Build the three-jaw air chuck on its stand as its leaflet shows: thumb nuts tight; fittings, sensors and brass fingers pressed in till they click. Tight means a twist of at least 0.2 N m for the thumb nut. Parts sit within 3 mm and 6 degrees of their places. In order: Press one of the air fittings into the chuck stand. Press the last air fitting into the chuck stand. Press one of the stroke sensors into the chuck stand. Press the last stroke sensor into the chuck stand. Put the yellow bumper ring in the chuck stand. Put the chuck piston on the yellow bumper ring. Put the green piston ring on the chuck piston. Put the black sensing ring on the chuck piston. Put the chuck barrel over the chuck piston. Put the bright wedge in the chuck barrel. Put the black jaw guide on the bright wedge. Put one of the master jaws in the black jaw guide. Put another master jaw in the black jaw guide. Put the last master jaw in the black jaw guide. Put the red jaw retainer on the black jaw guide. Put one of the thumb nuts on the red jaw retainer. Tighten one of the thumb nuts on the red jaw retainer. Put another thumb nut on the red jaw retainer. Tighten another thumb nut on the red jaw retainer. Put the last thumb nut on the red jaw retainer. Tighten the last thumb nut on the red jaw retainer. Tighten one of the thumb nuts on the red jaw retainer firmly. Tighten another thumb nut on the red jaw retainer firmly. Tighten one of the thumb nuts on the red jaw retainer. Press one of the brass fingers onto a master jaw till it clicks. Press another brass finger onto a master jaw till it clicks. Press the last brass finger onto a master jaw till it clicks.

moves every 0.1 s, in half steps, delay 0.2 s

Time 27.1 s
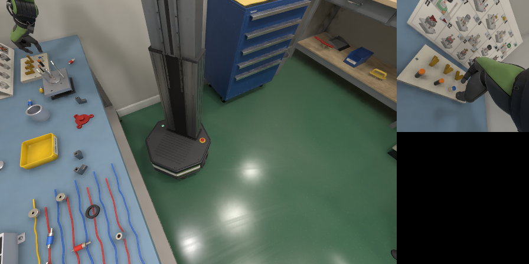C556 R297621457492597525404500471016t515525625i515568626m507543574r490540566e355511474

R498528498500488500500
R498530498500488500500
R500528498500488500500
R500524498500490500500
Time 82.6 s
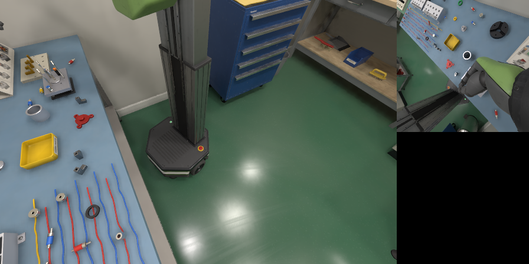C556 R335566406589543518477574437000t515541624i517552626m506544568r490541560e346485443

R498484502507502493500
hold
hold
hold
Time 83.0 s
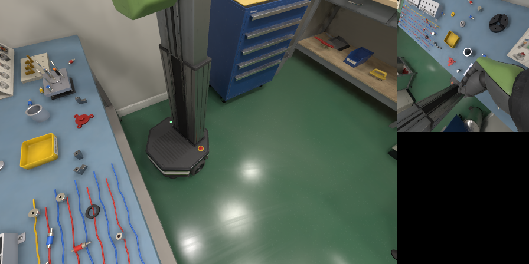C556 R335563406591537519480579442000t515541624i517552626m506544568r490541560e346485441

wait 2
B500500501
B500500506
B500500514
B500500522
B500500530
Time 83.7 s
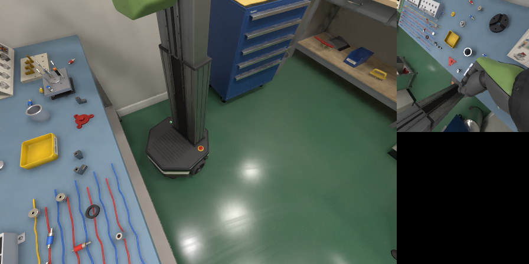C556 R335563405591537519480579441000t515541624i517552626m506544568r490541560e346485441

B500500537
B500500544
R502500498 B500500550
B500500557
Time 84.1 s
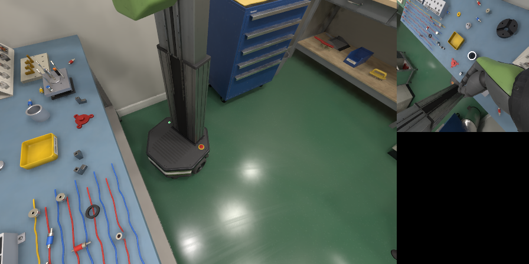C556 R337563394589537527485579440000t515541624i517552626m506544568r490541560e345485431

B500500563
B500500567
Ri500497499 B500500572
R502498498 B500500576
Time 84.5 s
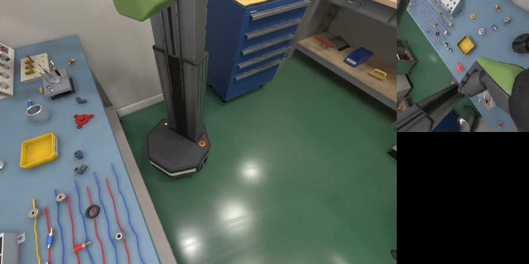C556 R345563370582537543497579438000t515541624i517552626m506544568r490541560e347485404

B500500579
Rt501503499 B500500582
B500500584
B500500585
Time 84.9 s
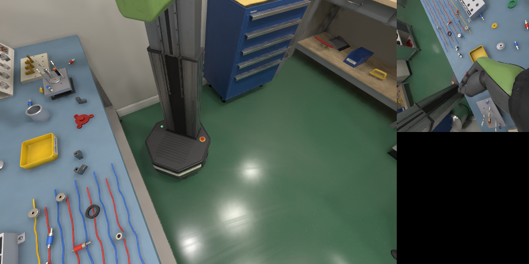C556 R358563347572537558509579439000t515541624i517552626m506544568r490541560e352485384

B500500586
B500500586
Ri501498499 B500500585
B500500584
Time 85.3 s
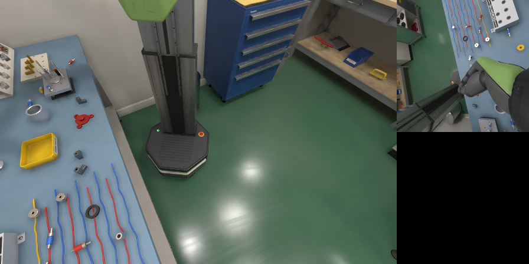C556 R384563320553537576526579444000t515541624i517552626m506544568r490541560e370485350

B500500581
Rt500502499 B500500578
R500500500i500497499 B500500574
Rt500502499 B500500570
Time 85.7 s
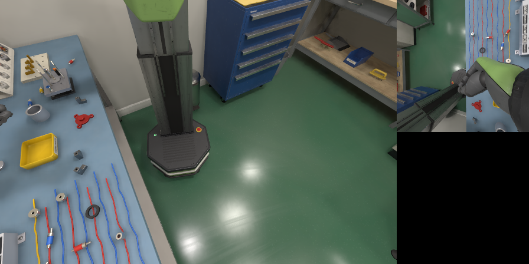C556 R409563304536537586537579451000t515541624i517553626m506544568r490541560e386485334

B500500565
B500500560
B500500554
B500500546
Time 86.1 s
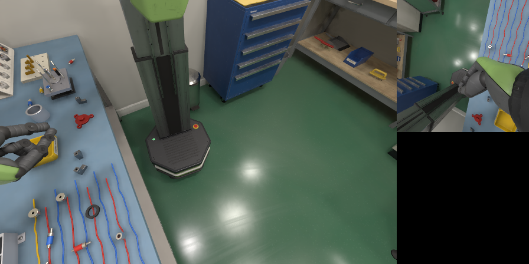C556 R435563295517537591546579460000t515541624i517553625m506544568r490541560e406485319

B500500540
B500500533
R498500500 B500500526
Rt500503499 B500500518
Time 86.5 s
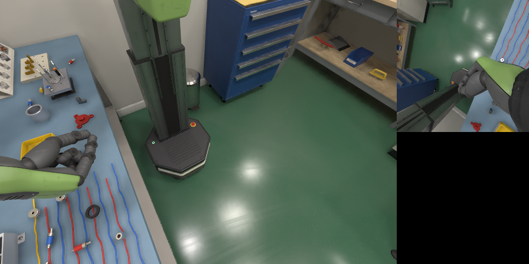C556 R456563291502537593552579467000t515541624i517553625m506544568r490541560e425485310

B500500511
R498500500
Rt501503499
hold
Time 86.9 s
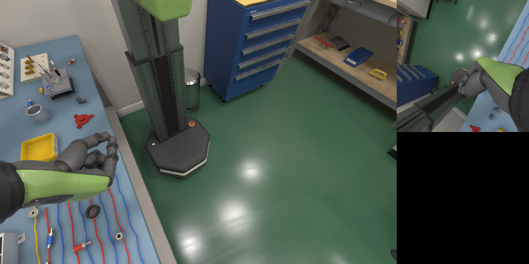C556 R462563291498537593554579470000t515541624i517553625m506544568r490541560e429485309

hold
hold
B501500502
B503500508
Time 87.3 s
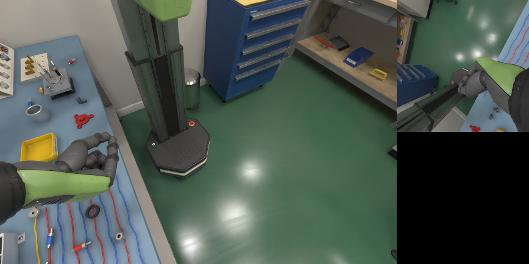C556 R462563291498537593554579470000t515541623i517553625m506544568r490541560e429485308

B508500518
B513500530
B518501541
R507502497 B522501551
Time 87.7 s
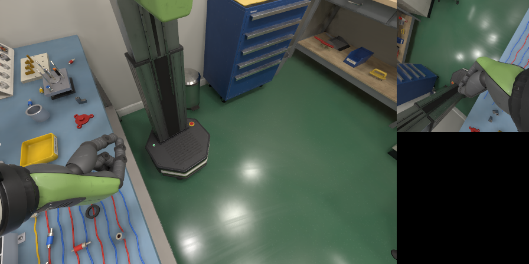C556 R467563289495537593555578471000t515541623i517553625m506544568r490541560e433485306

R506500499 B525501558
B528502564
B531502572
B533502576
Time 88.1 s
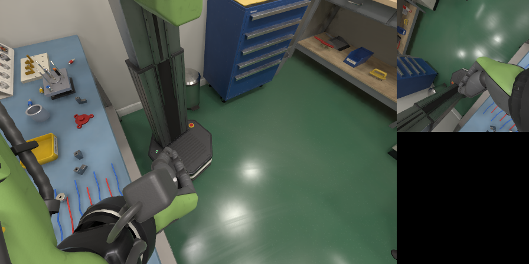C556 R494563283481537591559579480000t515541623i517553625m506544568r490541560e455485296

B535503578
R504500503 B536503582
B536503581
B534503578
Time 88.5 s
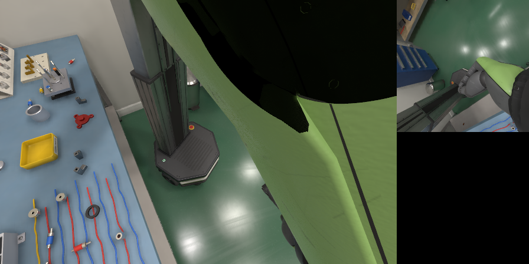C556 R535563282460537584562579494000t515541623i517553625m506544568r490541560e493485286

B533503575
B531502570
R498498502500500500500 B529502565
R498500500 B526502559
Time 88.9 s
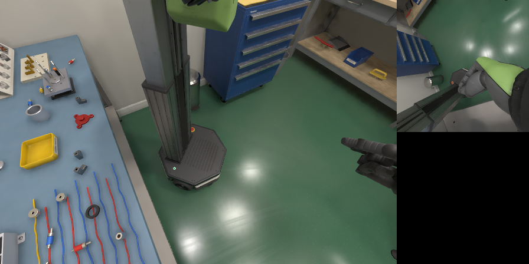C556 R581563292440537571561579510000t515541623i517553625m506544568r490541560e544485285

B523501551
B519501540
B514501531
B508501521
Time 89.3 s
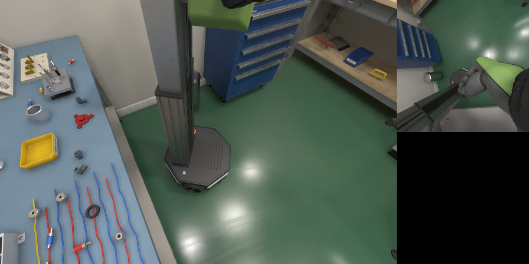C556 R606563303430537561558579519000t515541623i517553625m506544568r490541560e571485291

R496498499 B504501510
R494498497 B504501503
B508501500
B516500498
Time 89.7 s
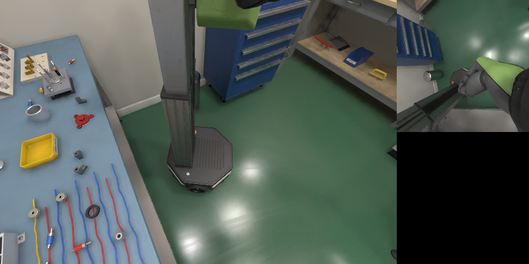C556 R612563307428537558558579522000t515541623i517553625m506544568r490541560e577485293

R506502501 B524500496
B532500494
B538500492
B545500491
